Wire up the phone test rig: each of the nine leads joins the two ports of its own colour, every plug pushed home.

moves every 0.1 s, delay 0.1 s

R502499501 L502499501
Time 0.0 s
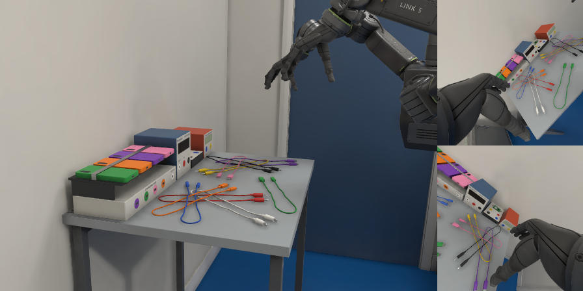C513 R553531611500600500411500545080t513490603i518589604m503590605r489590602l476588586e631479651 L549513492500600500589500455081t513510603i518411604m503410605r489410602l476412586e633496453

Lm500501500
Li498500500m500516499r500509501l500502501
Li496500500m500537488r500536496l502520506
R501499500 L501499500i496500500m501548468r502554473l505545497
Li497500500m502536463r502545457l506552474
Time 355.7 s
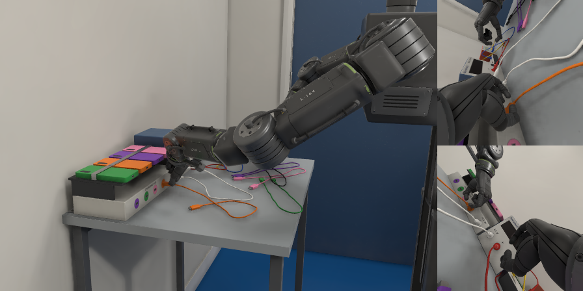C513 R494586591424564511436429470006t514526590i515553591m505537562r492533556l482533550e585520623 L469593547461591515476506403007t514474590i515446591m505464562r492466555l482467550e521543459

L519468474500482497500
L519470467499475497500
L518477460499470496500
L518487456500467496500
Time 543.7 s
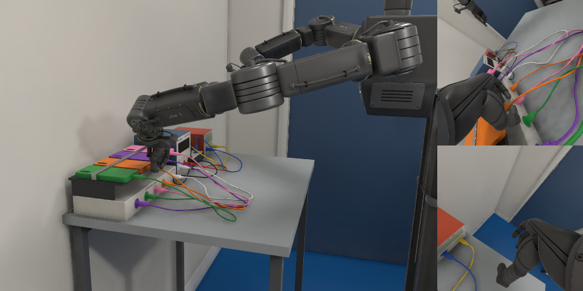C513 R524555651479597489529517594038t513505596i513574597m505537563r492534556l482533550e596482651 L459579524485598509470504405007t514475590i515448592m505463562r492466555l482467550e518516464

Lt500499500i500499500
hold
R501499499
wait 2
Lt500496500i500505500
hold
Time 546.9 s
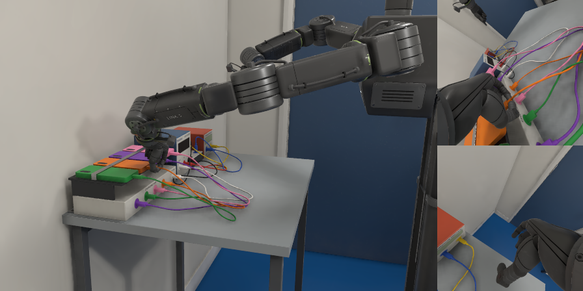C513 R524555651479597489529517594038t513505596i513574597m505537563r492534556l482533550e596483651 L458579524485598509470504405000t516468590i516456591m506462553r491465547l482465543e518517467

L497498498
L497497499
hold
L498498500
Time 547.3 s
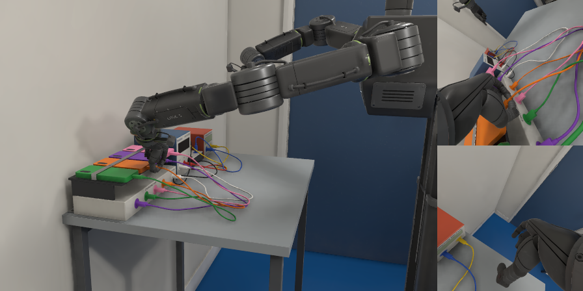C513 R524555651479597489529517594038t513505596i513574597m505537563r492534556l482533550e596483651 L457579524485598509470504405000t517467589i516456591m506462553r491465547l482465543e518517467

hold
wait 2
L497499500
hold
L497500500
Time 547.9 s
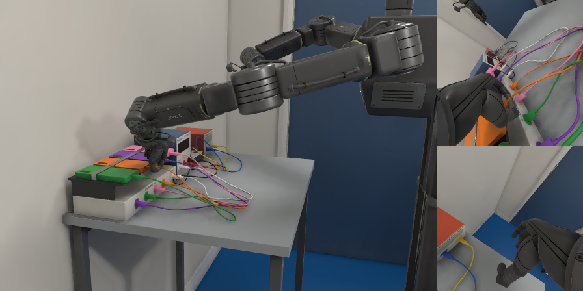C513 R524555651479597489529517594038t513505596i513574597m505537563r492534556l482533550e596483651 L457579524484598509470504405000t517467589i516456591m506462553r491465547l482465543e518517467

hold
L497500500
L497500500
hold
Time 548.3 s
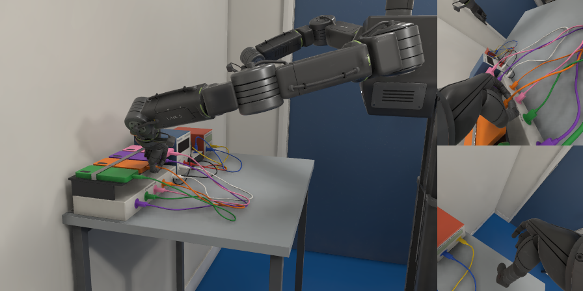C513 R524555651479597489529517594038t513505596i513574597m505537563r492534556l482533550e596483651 L457580524484598509470504405000t517467589i516457590m506462553r491465547l482465543e518517468

hold
hold
hold
L501499499t499497499i500503499
L503499499t500500499i500501500
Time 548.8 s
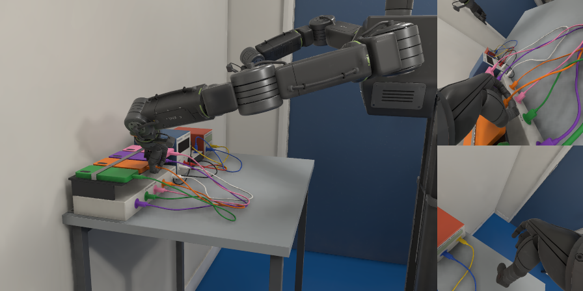C513 R524555651479597489529517594038t513505596i513574597m505537563r492534556l482533550e596483651 L457580524484598509470504405000t517466589i516457590m506462553r491465547l482465543e518517468

L505499499t500501500i500499500
L507499498t499505500i499494500m500501502r500500501l500501502
L507498498t498506501i499491501m500502504r500501503l500501503
L505497498t498506501i499491501m500502506r500501506l501502505
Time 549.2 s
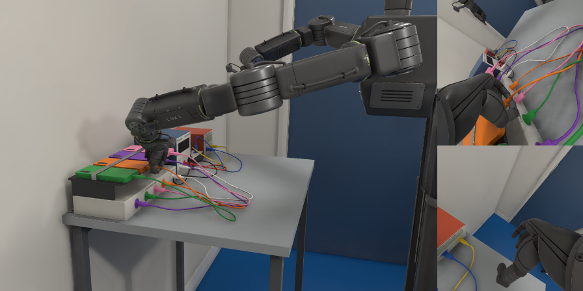C513 R524555651479597489529517594038t513505596i513574597m505537563r492534556l482533550e596482651 L458580524484598509470504405000t517470590i516452591m506463555r492465548l482465544e518517464

Lm500501506l500501503
Lt499502500m500499505l500500503
L501499500r500500502l500500501
Lt499500500r500500502l500500501
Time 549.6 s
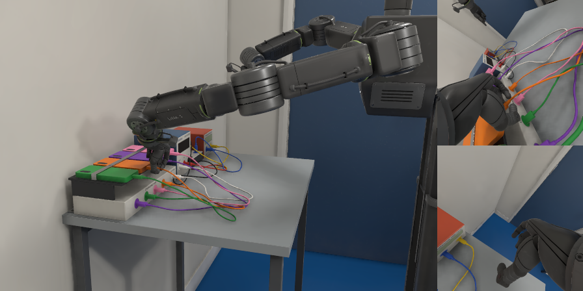C513 R524555651479597489529517594038t513505596i513574597m505537563r492534556l482533550e596482651 L459579524485598509470504405006t515474590i515447591m506464561r492466553l482466548e518517464

Ll500500501
Lm499500501r500500502
Lr500500501
Ll501500501
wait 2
R501501499502498501500 L504495499l500501500
R502503499505494501500 L506490497
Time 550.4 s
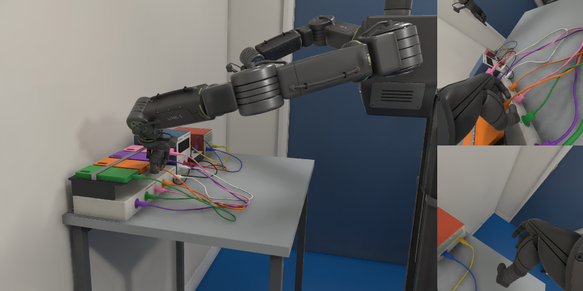C513 R524555651479597489529517594038t513505596i513574597m505537563r492534556l482533550e596483651 L459579524485598509470504405006t515474590i515447591m505463562r492466555l482467550e518517464

R504507499510488502500 L510481493l500501500
R506510499515482503500 L513473487t500504500i499497500e503483474
R507513499520478504500 L516465477t499509501i498491500
R507516499523475504500e502507502 L518459466t498514501i498486500
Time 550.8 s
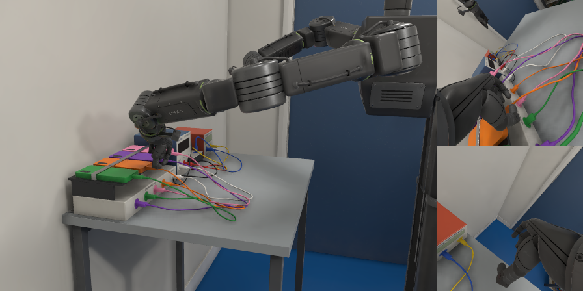C513 R525558652477597500511502599038t513505596i513574597m505537563r492534556l482533550e598484652 L462571520484598508470503405011t514477591i514444592m505463562r492466555l482467550e520512455

R507517499524473504500e506511504 L520456457t498516504i498484504
R508518499524473504500e510522506 L520455452t499514505i499487505
R508518499524473505500e518531509 L518459454
R508518500524473505500 L515464460
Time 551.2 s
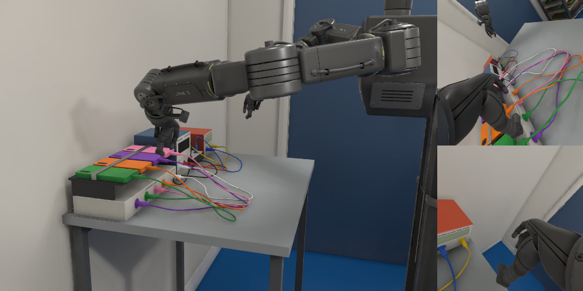C513 R527563652471594517484478596038t513505596i513574597m505537563r492534556l482533550e601490654 L467559507484598509471504405035t513493595i512427596m505463562r492466555l482467550e526504439

R508518501524472505500e526537507 L511473471e510491482
R508519501524472505500e530537506 L508482481e509493487
R509519502524472505500e532537504 L505490489
R509518502524473505500e530530502
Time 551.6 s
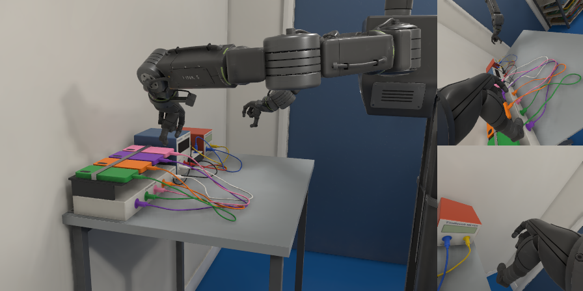C513 R529570653457584532455449574038t513505596i513574597m505537563r492534556l482533550e610502656 L471550498484598509470504405039t513496596i513426597m505463562r492466555l482467550e530501432

R510518502524473505500e527526500
R509518502524473505500e524522499
R509517502522475504500e519516499
R508515503519479504500
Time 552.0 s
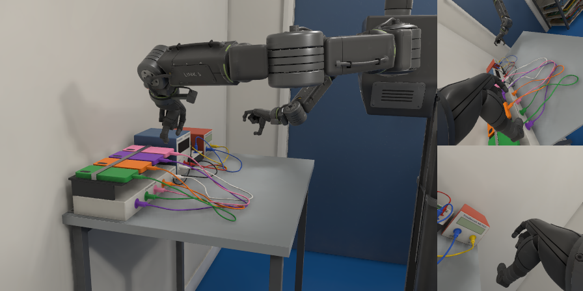C513 R531576654442572538440431541038t513505596i513574597m505537563r492534556l482533550e619510655 L471550497485598509470504405039t513496596i513426597m505463562r492466555l482467550e530501432

R506511502514484503500
R504507501509489502500
hold
hold
